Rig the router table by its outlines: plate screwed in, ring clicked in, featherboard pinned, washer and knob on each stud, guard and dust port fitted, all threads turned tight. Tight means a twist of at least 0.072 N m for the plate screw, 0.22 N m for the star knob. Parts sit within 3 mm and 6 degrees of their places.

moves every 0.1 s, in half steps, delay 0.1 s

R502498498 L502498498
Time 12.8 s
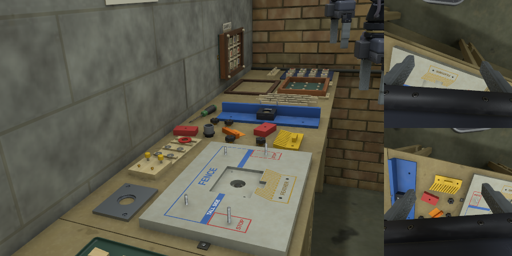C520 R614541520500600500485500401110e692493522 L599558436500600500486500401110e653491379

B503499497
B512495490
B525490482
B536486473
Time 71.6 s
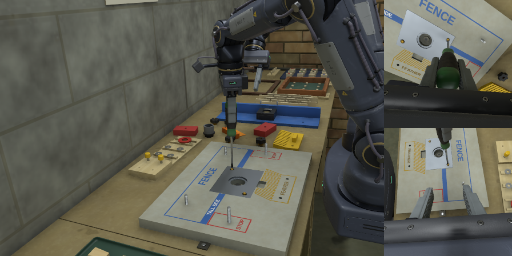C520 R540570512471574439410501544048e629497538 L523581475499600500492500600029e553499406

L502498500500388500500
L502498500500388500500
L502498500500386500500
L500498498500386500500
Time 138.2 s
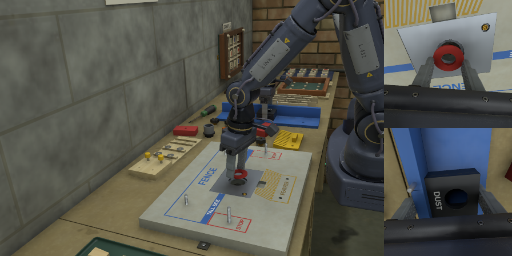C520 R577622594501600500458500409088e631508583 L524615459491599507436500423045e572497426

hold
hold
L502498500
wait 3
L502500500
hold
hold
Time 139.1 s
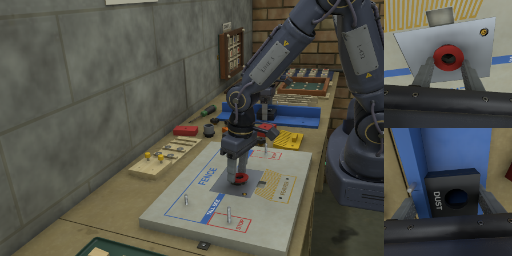C520 R577622594500600500458500409088e632508583 L524616458492599507436500423045e571498426

hold
L500504502
L498508504498500500500
L498508502
L500504500
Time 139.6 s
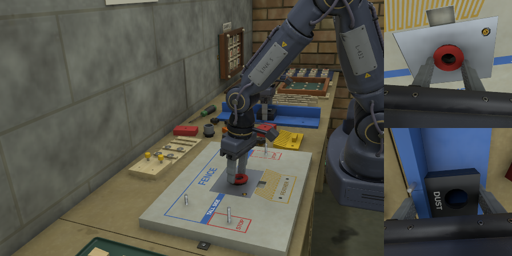C520 R577622594500600500458500409088e632508583 L523617459492600506436500423045e569498427

L500502500
L498500502
L500500502
L502502500
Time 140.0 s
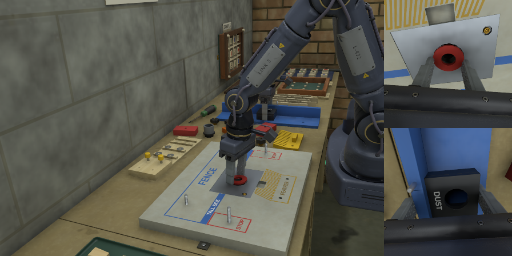C520 R577622594500600500458500409088e632508583 L523618459492600506436500423045e568499428

hold
hold
L502500498500498500511
hold
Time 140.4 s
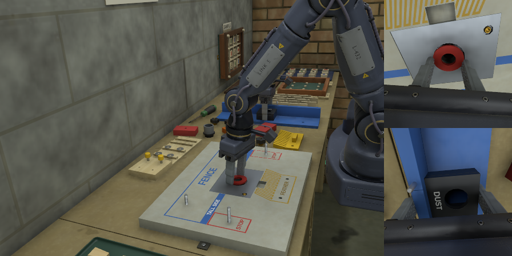C520 R577622594500600500458500409088e632508583 L523619459492600506436500423045e568499428

L502500498500500500500
hold
hold
hold
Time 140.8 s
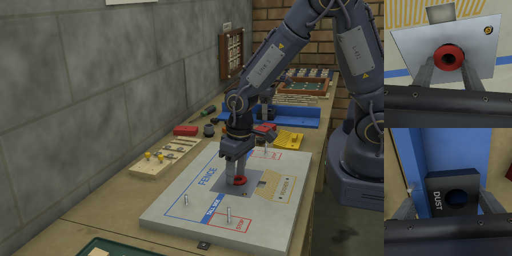C520 R577622594500600500458500409088e632508583 L523619459492599506437500423046e568499428

hold
hold
L500498500
L500492500
L502486498498500498466
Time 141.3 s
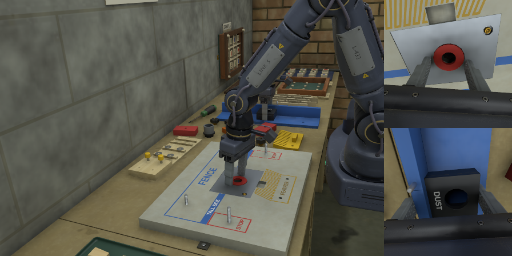C520 R577622594500600500458500409088e632508583 L523618459492600506437500423056e568499428

L508488492494500492500
L514496488488500486500
L510500492490500490500
hold
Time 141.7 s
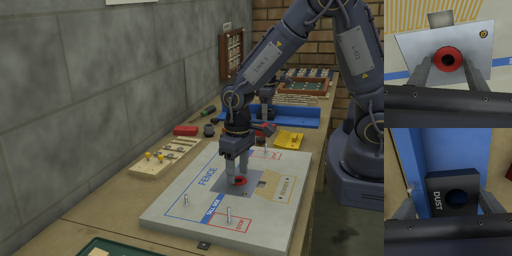C520 R577622594500600500458500409088e632508583 L524617458499600500436500423052e568499429

L502502498
hold
L502504498
L502508500
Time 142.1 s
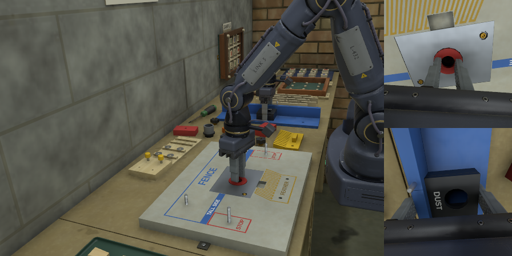C520 R577622594500600500458500409088e632508583 L525617458500600499437499423022e568499430

L502510500
L502508498
L502510498
L502514498
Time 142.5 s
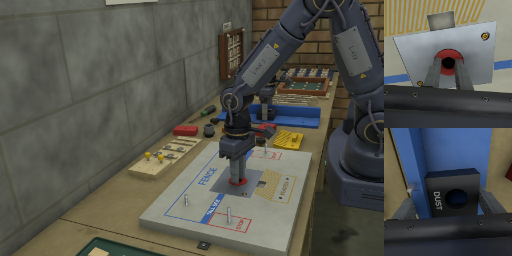C520 R577622594500600500458500409088e632508583 L525619458499600500437499423022e567499430

L502518498500500498500
L502522498
L502526498
L502530498
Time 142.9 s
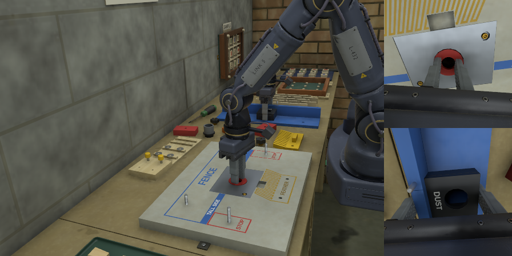C520 R577622594500600500458500409088e631508583 L525619458500600500437500423022e566500430

L502532498
L502534498
L502536498
L502532498
L502514498
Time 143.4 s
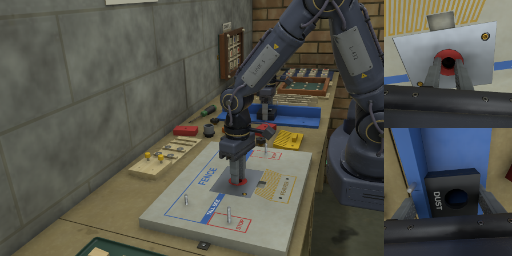C520 R577622594500600500459500409088e631508583 L525619458500600500437500423022e566500430

L502494498
L502476498
L502462500
L502466500
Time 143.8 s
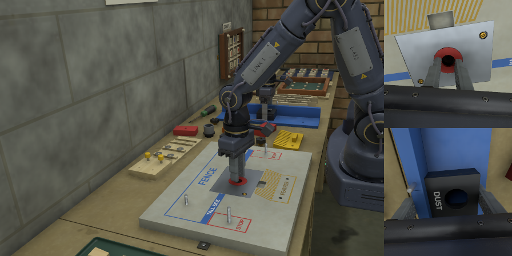C520 R577622594500600500458500409088e632508583 L525616458501600500437500423022e568499429

L502476498
hold
hold
hold
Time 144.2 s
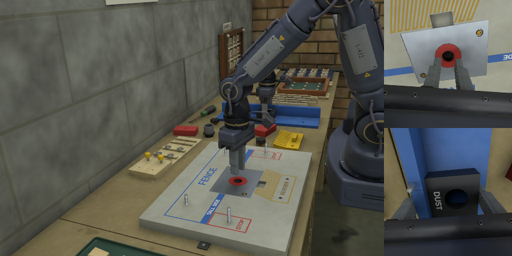C520 R577622594500600500458500409088e632508583 L525612458500600500437500423022e571497428

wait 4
L506486502500502500510
L514474512500508500500
L535474539500522502500
L557480565500536500500
